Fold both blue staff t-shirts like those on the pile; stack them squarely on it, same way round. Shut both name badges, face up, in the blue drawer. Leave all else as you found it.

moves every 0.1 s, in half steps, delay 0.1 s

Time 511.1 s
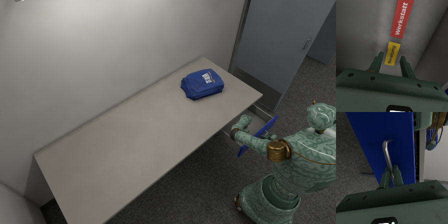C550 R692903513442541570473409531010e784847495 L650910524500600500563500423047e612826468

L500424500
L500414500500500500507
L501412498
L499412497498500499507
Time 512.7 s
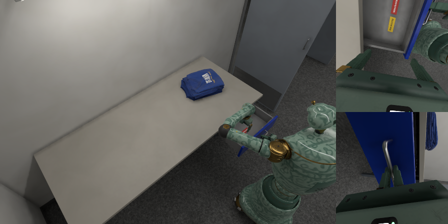C550 R692903513442541570473409531010e784847495 L637856505500600501563500423110e587795453

hold
L501500498
R498500499
R494500503
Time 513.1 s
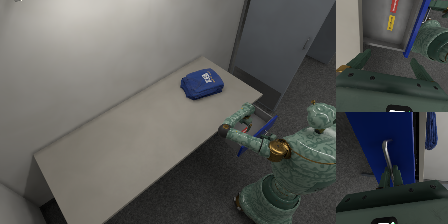C550 R692903513442541570473409531010e784847495 L637856505500600500563500423110e587795453

R488498512
R483498518
R478498522
R475498527
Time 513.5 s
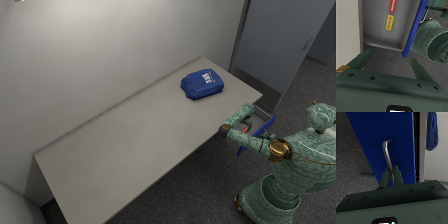C550 R689903516442541570472409531010e782847496 L637856505500600500563500423110e587795453

R472498532
R465498540e467490518
R460500544e461486519
R457500549e458488517
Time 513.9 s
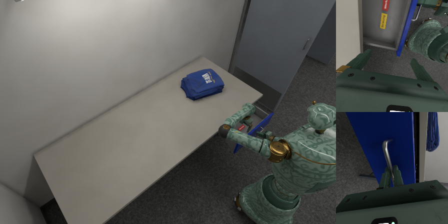C550 R682903524442541570473409531010e775845499 L637856505500600500563500423110e587795453

R456500551e457488514
R455500553e455488513
R454500554e453486509
R454500554e451486508
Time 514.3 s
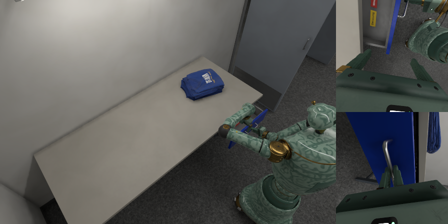C550 R672903536442541570473409531010e765842502 L637856505500600500563500423110e587795453

R458500552
R459500550
R460500548
R464502546
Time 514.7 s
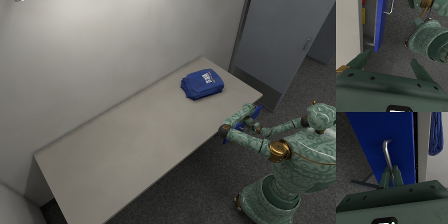C550 R663903547441541570473409531010e754839503 L637856505500600500563500423110e587795453

R471502538
R477500531
R480502526
R483502525
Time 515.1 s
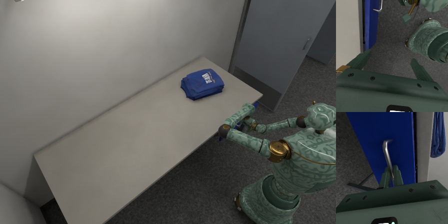C550 R657903554441541570473409531010e746838501 L637856505500600500563500423110e587795453

R485502521
R487502518
R490502517
R491502516
